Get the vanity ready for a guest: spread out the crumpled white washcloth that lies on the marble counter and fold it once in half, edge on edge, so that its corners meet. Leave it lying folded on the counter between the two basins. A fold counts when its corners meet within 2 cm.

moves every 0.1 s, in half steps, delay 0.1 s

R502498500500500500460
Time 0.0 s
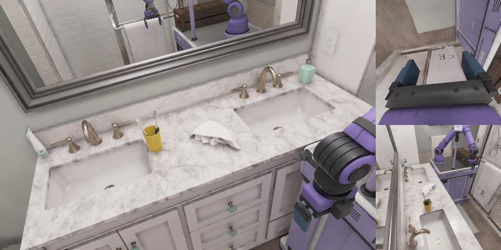C539 R559641329499600500594501533094e645539359

R502488500500500500460e506498498
R502474502500500500460e514496500
R504452504500500500460e520488506
R504426506e528480514
R506402510e536474520
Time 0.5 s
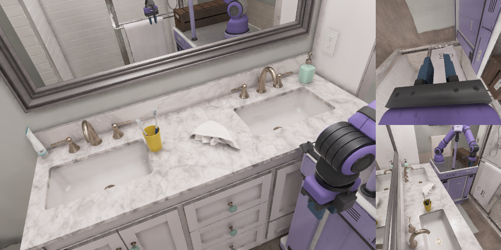C539 R559630330499600499594501533025e649537360

R508382512e538470526
R508370514e538474522
R508366514e532476524
R506366518e520474536
R500366528e510474542
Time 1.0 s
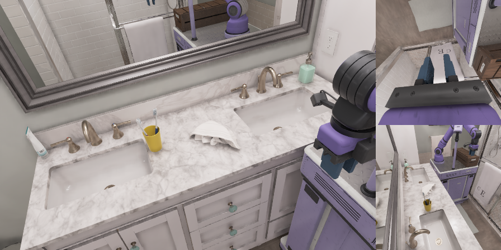C539 R561595334499600499594501533025e658529368

R494376542502498500500e500478542
R484390564502494498500e492480542
R471418592500492498500e484484542
R459448610500492500500
R453474620500490500500
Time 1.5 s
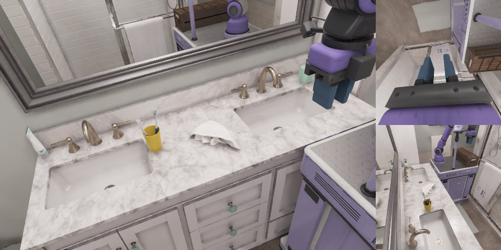C539 R555570355500600500593500538025e656524380

R451488624500490500500
R451494624500490500500e462502526
R451496622500490500500e458506520
R451500622502490500500e452508522
R451502624502490500500e446512524
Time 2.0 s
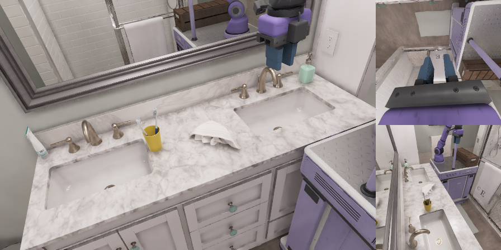C539 R541568389500600500588500547025e645524388

R449504624502490500500e440516524
R447508622502490498500e432522526
R445524616506488496500e420532524
R443544610510486492500e412542518
R443568592516484486500e406554511
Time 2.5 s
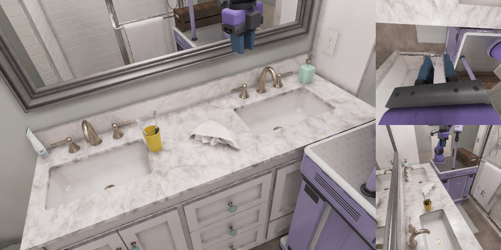C539 R525574423504600504582494557025e624532395

R446590568522482482500e414554518
R446608550526482478500e418556524
R450610536528484478500e422560520
R450618526530482476500e422570512
R452616524528482476500
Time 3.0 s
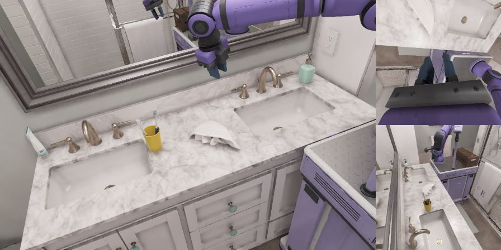C539 R510603437522593530567464564025e601549400

R454616524528484478500
R452618524530484478500
R452614522528482478500
R452616522528482476500
R454618524528484476500
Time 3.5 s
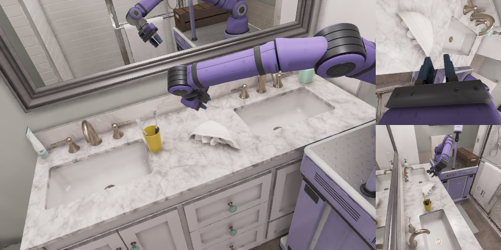C539 R496636444534575557545434559025e580580398

R458616524526484478500
R462616522524486482500
R470606520520488486500
R480596516516490488500
R486582514512494490500
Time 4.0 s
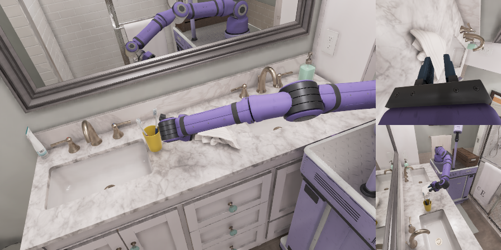C539 R486667450538555575526416548025e568616403

R490566512508496494500
R496546508504496498500
R500524502
hold
R502500500500500500500
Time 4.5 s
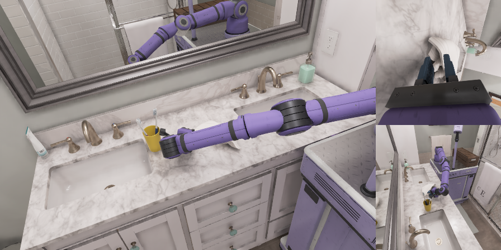C539 R484679452537550578522414545025e567629407

hold
hold
R504498504
R508500512
R512504520
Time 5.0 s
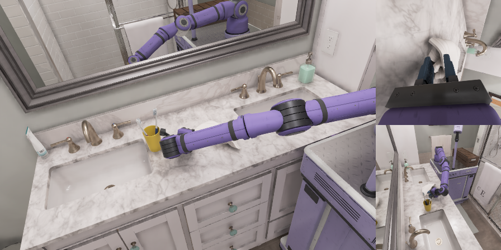C539 R485679453537550578522414545025e567628407

R516508524502500498500
R516508524
R514506520
R508502512
hold
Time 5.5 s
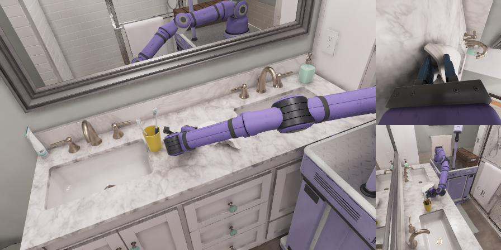C539 R487682459538549578521413545025e567625406

hold
R504496498500500500497
R504496498500500500496
R502496498500500500479
R502498500
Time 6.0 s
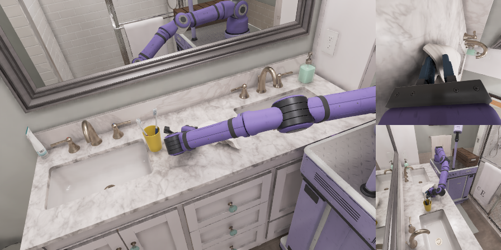C539 R487682459538549578521413545003e567625406

hold
hold
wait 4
R504494498
R504492498
R504494498
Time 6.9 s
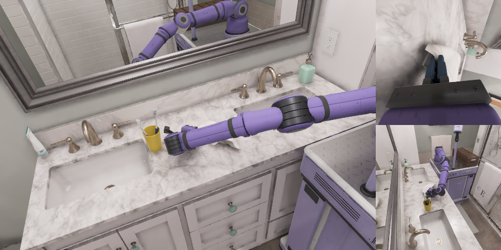C539 R488681459538549578521413545003e567625406

hold
hold
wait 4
Re500490506
R502494498498498502500e500480508
R502482494496498508500e502458498
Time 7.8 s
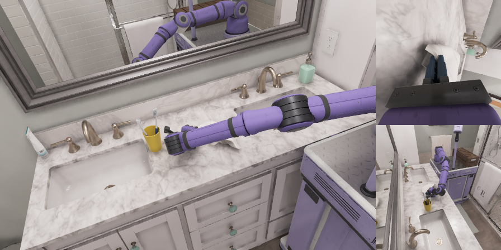C539 R488681459537550578521413545003e567623407

R500466490492496514500
R496446486486492522500
R494426482480488532500
R494410476476486538500
R494406472474486540500
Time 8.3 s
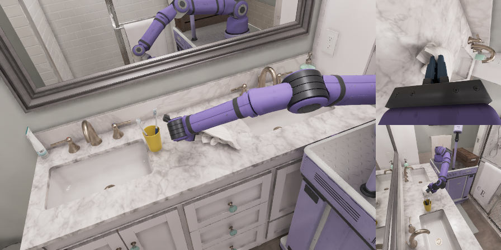C539 R486666455517567572535428559003e573594401

R492402466474486540500
R490404460476486538500
R488400448478486536500
R490400440480488534500
R488398432480490530500
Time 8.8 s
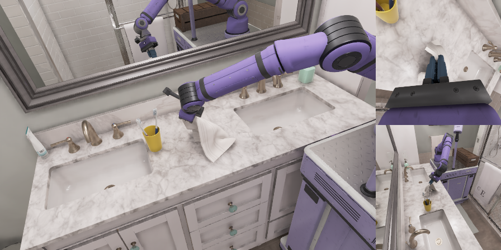C539 R483639443482581555547458578003e589564399

R488400426482490528500
R488402424482490528500
R488402422482490528500
R488404426484490526500
R488406426484490526500
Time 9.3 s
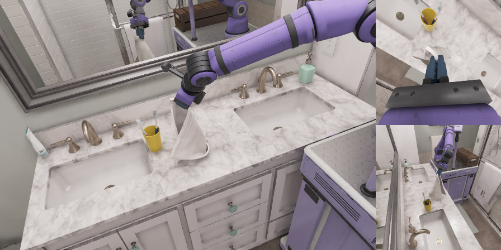C539 R479612422456581538547484587003e602548398

R490418436486492522500
R492430446488494518500
R494450464492496514500
R498468476494496510500
R500484488
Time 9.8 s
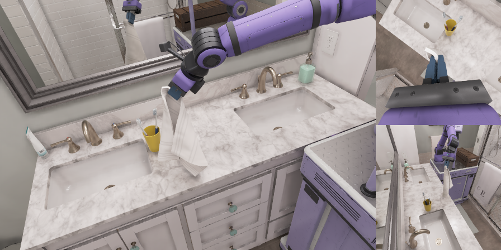C539 R476596410442577528543500590003e609542397

R502492496
hold
hold
hold
hold
